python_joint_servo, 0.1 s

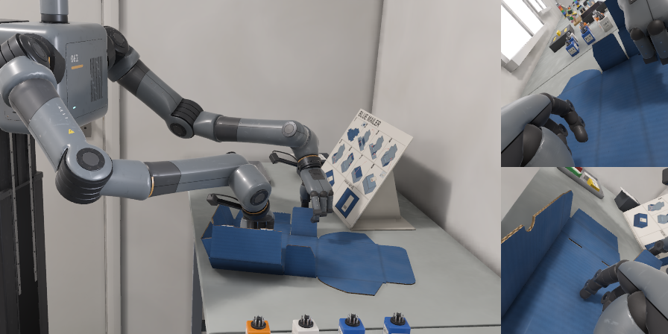R joints 39 34 -50 86 76 -58 -44, 556 -33 17, 1 2 -100, 10 100 2, 59, tips 17 -6 123, 28 94 125, 6 44 73, -13 40 65. L joints 40 22 -22 64 63 -63 -46, 683 127 50, 6 -8 -99, -50 86 -10, 30, tips 17 -10 113, 26 -70 109, 6 -44 75, -13 -40 66. Torso joints 747. Base. Camera 763 -1370 600, -16 95 -27, 98 18 5
right.servo_j([0.685, 0.587, -0.877, 1.507, 1.334, -1.020, -0.774])
right.gripper.move(0.059)
right.move_thumb(0.017, -0.006, 0.123)
right.move_index(0.028, 0.094, 0.125)
right.move_middle(0.006, 0.044, 0.073)
right.move_ring(-0.013, 0.040, 0.065)
left.servo_j([0.700, 0.382, -0.385, 1.124, 1.102, -1.097, -0.801])
left.gripper.move(0.030)
left.move_thumb(0.017, -0.010, 0.113)
left.move_index(0.026, -0.070, 0.109)
left.move_middle(0.006, -0.044, 0.075)
left.move_ring(-0.013, -0.040, 0.066)
torso.move(0.747)
base.move(0.000, 0.000, 0.000)

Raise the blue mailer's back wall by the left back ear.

right.servo_j([0.681, 0.568, -0.896, 1.462, 1.322, -1.005, -0.793])
right.gripper.move(0.056)
right.move_thumb(0.017, -0.002, 0.124)
right.move_index(0.028, 0.095, 0.125)
right.move_middle(0.006, 0.044, 0.072)
left.servo_j([0.716, 0.376, -0.386, 1.092, 1.108, -1.094, -0.812])
left.gripper.move(0.027)
left.move_thumb(0.018, -0.011, 0.113)
left.move_index(0.025, -0.065, 0.109)
left.move_middle(0.006, -0.044, 0.074)
torso.move(0.746)
base.move(0.000, 0.000, -0.001)
